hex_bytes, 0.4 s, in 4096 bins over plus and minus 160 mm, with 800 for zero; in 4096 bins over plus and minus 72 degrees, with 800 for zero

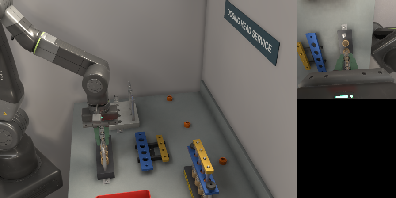R -165 716 935, 0 100 -1, -99 0 -15, 17. Camera 809, -1 51 86, 100 2 0

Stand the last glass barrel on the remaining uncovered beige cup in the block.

7FB7F67D2800800800B7A
